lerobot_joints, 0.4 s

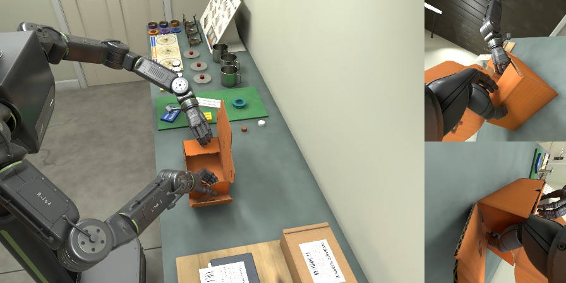R joints 44 37 -74 92 33 -33 -48, 567 -92 25, 75 -15 -64, -3 97 -26, 0, tips 12 33 104, 17 45 105, 4 44 105, -10 40 101, -23 42 91. L joints 49 43 -70 83 119 -34 -90, 552 94 81, 35 -34 -87, -2 93 -38, 41, tips 13 -13 104, 17 -65 105, 3 -67 105, -11 -67 102, -24 -68 92. Torso joints 831. Base. Camera 493 -759 889, 8 72 -69, 99 -13 -2
{"right_j1.pos": 44.4, "right_j2.pos": 36.6, "right_j3.pos": -74.2, "right_j4.pos": 91.5, "right_j5.pos": 32.9, "right_j6.pos": -32.9, "right_j7.pos": -47.9, "right_grip.pos": 0, "right_thumb_x.pos": 12.5, "right_thumb_y.pos": 33.3, "right_thumb_z.pos": 104.2, "right_index_x.pos": 16.8, "right_index_y.pos": 45.1, "right_index_z.pos": 105.4, "right_middle_x.pos": 3.6, "right_middle_y.pos": 43.7, "right_middle_z.pos": 105.3, "right_ring_x.pos": -10.3, "right_ring_y.pos": 40.0, "right_ring_z.pos": 101.5, "right_little_x.pos": -22.6, "right_little_y.pos": 41.7, "right_little_z.pos": 91.3, "left_j1.pos": 49.0, "left_j2.pos": 42.5, "left_j3.pos": -69.6, "left_j4.pos": 82.8, "left_j5.pos": 119.4, "left_j6.pos": -34.3, "left_j7.pos": -90.3, "left_grip.pos": 51, "left_thumb_x.pos": 12.9, "left_thumb_y.pos": -12.7, "left_thumb_z.pos": 104.3, "left_index_x.pos": 17.0, "left_index_y.pos": -65.5, "left_index_z.pos": 105.2, "left_middle_x.pos": 3.4, "left_middle_y.pos": -67.2, "left_middle_z.pos": 105.3, "left_ring_x.pos": -10.5, "left_ring_y.pos": -66.7, "left_ring_z.pos": 102.1, "left_little_x.pos": -23.5, "left_little_y.pos": -68.3, "left_little_z.pos": 92.0, "t1.pos": 831.0, "forward.pos": 0.0, "left.pos": 0.0, "turn_left.pos": 0.0}

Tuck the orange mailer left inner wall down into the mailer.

{"right_j1.pos": 43.2, "right_j2.pos": 36.4, "right_j3.pos": -73.8, "right_j4.pos": 90.5, "right_j5.pos": 30.6, "right_j6.pos": -31.1, "right_j7.pos": -47.7, "right_grip.pos": 0, "right_thumb_x.pos": 14.6, "right_thumb_y.pos": 50.3, "right_thumb_z.pos": 97.2, "right_index_x.pos": 16.5, "right_index_y.pos": 34.3, "right_index_z.pos": 101.1, "right_middle_x.pos": 3.9, "right_middle_y.pos": 41.1, "right_middle_z.pos": 104.6, "right_ring_x.pos": -10.1, "right_ring_y.pos": 38.6, "right_ring_z.pos": 100.8, "right_little_x.pos": -22.6, "right_little_y.pos": 41.5, "right_little_z.pos": 91.3, "left_j1.pos": 62.3, "left_j2.pos": 40.1, "left_j3.pos": -88.5, "left_j4.pos": 84.1, "left_j5.pos": 99.1, "left_j6.pos": -30.0, "left_j7.pos": -67.1, "left_grip.pos": 9, "left_thumb_x.pos": 14.2, "left_thumb_y.pos": -36.7, "left_thumb_z.pos": 99.3, "left_index_x.pos": 17.0, "left_index_y.pos": -52.4, "left_index_z.pos": 103.0, "left_middle_x.pos": 3.4, "left_middle_y.pos": -61.2, "left_middle_z.pos": 104.3, "left_ring_x.pos": -10.5, "left_ring_y.pos": -60.8, "left_ring_z.pos": 102.1, "left_little_x.pos": -23.6, "left_little_y.pos": -62.5, "left_little_z.pos": 92.0, "t1.pos": 830.3, "forward.pos": 0.0, "left.pos": 0.0, "turn_left.pos": 0.0}
